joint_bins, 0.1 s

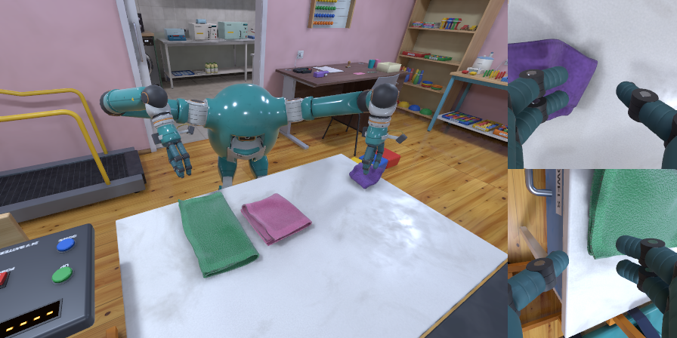R joints 139 100 -73 115 103 -74 20, 567 -257 854, 45 26 -85, 74 42 52, 40, tips 0 -29 145, 12 28 146, -12 28 146. L joints 143 87 -79 87 -80 104 -19, 590 361 848, 11 5 -99, 64 -77 3, 40, tips 0 29 145, 12 -28 147, -12 -28 146. Torso joints 176. Base. Camera 1207 -138 1279, -82 14 -55, 15 99 3

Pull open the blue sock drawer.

128 128 128 128 128 128 128 82 128 128 128 128 128 128 128 128 128 128 128 128 128 128 128 128 81 128 128 128 128 128 128 128 128 128 128 118 140 124
